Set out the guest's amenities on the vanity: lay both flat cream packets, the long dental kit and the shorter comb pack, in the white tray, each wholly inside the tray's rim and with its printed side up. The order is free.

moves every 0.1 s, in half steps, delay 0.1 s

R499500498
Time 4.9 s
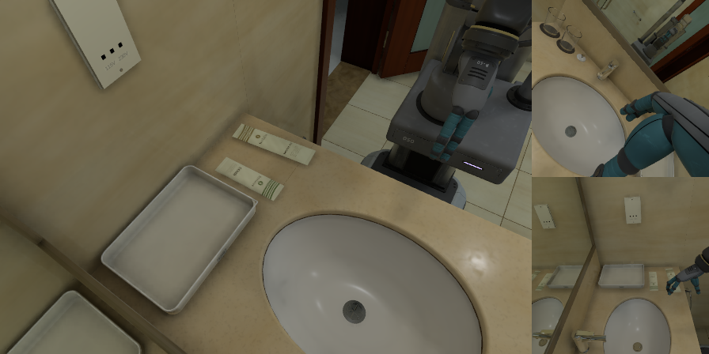C555 R566605343500600500445500416081t513490603i518589604m503590605e614564435

Rm500499500
Ri498500500m500484499
Ri496500500m500463488
Ri496500500m501452468
Ri497500500m502462463
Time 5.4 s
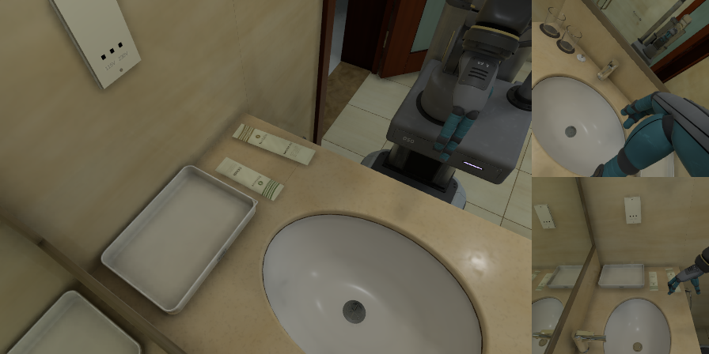C555 R566605343500600500445500416069t513490603i515589604m504555594e614564435

Rm502482471
hold
Rm500498494
Rm500500496
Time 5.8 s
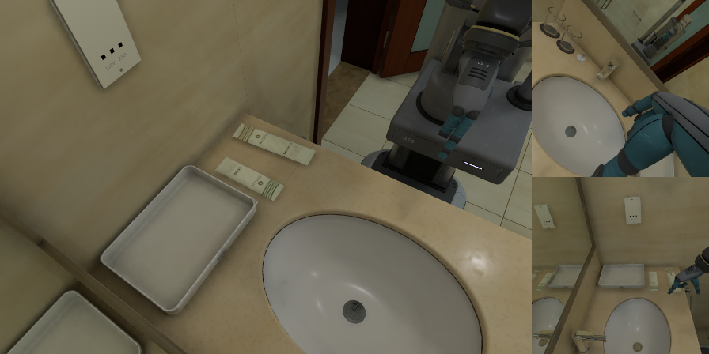C555 R566605343500600500445500416060t513490603i513589604m505536566e614564435

R478510508t500506501i499495501
R445528518t500509500i499490498
R414546531t500511495i500488494
R395558539t500513489i500488489
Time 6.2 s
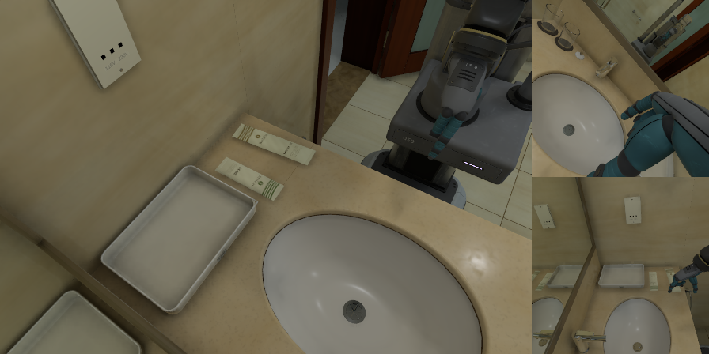C555 R559609345500600500445500416047t513498603i513578603m505537563e613563435

R389564541t500511495i500495499m500500499
R386568541t500512500i501489499m500500497
R386568541t500500497i500499496m500499500
R385566542t500502498i500497498m500499500
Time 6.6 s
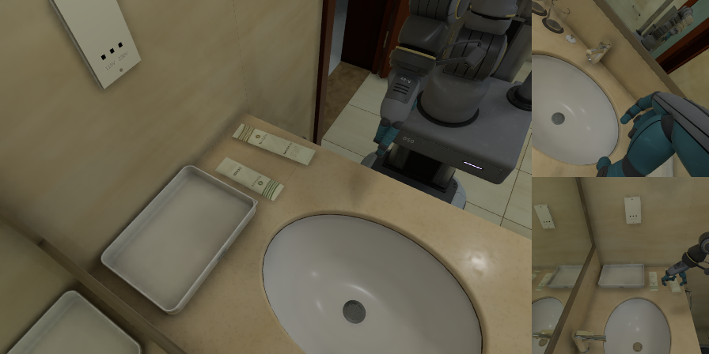C555 R541619352500600500445500416029t513510599i513567598m505537561e608562430

R385566542t501508497i501493499m500500499
R386566541501498502500t500498496i500502497m500501501
R386568541t500501500i500497497m500501500
R386566541t499493498i499506497m500500501
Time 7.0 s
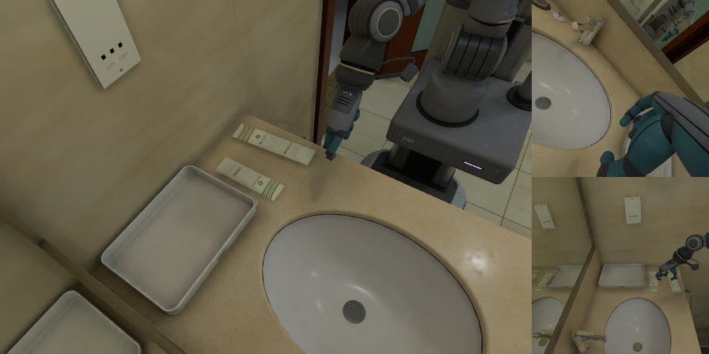C555 R522631358501600500446500416028t513511594i513567594m505537562e599561417

R386566541t500501500i500499499
R386566541t500508499i501493499m500500497
R386568541t500499500i500500499m500500501
R386568541t500496498i500505500m500500501
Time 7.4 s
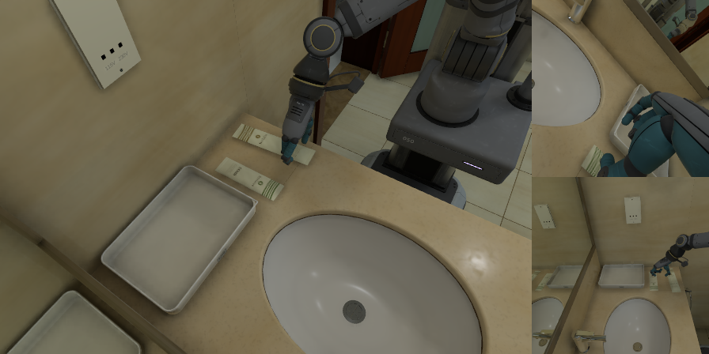C555 R503641365500600501446501416024t513514594i514564593m505537560e586566401

R386568541
R388568539
R397570537
R408572533
